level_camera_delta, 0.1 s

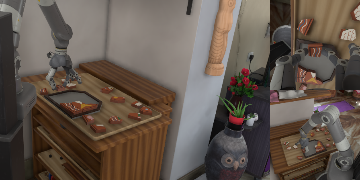R -337 632 1489, -3 100 -1, 65 3 76, 42, tips 0 -35 176, 30 112 167, 0 31 178, -30 114 166. Base. Camera 706, 4 38 92, 99 -10 0

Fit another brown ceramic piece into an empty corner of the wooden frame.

R487503465498520500485t500502499i500500500m500496499r500499500 B500500500
